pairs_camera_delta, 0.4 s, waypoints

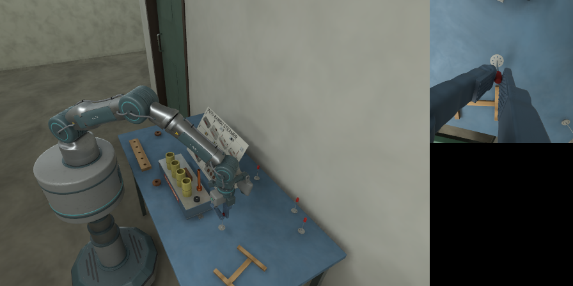R 40 291 1082, -1 81 59, 85 -30 42, 10. Base. Camera 1009, 1 -80 -60

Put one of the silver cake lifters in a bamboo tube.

position x=-89 y=-132 z=-16 rotation rx=+0.4 ry=-0.4 rz=-0.2 grip=-9 | base forward=+0 left=+0 turn_left=+0.0
